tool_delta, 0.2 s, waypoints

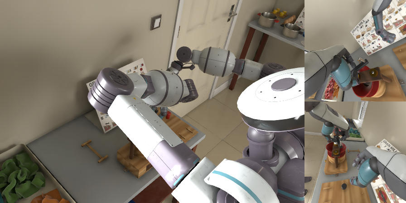R 170 992 1189, 10 95 -29, -95 0 -31, 39, tips 21 28 153, 34 88 154, 9 88 155. L 90 974 1009, -21 96 -20, 89 11 -44, 4, tips 24 -38 133, 27 -69 136, 9 -56 78. Base. Camera 1992, 7 65 76, 99 -11 0

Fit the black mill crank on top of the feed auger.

R500500500500500500501t500500500i500501501m500501500 L501500503500500500496t502491496i502509494m500500500 B500500500
